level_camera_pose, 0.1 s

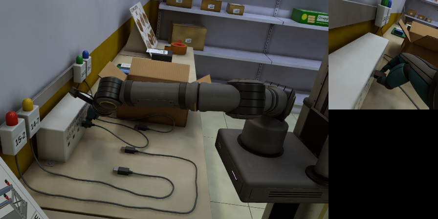R -180 441 759, -47 88 7, 14 0 99, 1, tips 10 31 103, 13 53 106, 6 38 53. Base. Camera 492, 5 44 90, 99 -12 0
R455610440453588507514500599001t500500500i500500500m500500500 B500500500

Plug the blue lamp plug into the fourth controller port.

R456611440452588505510500600000t507528485i507467481
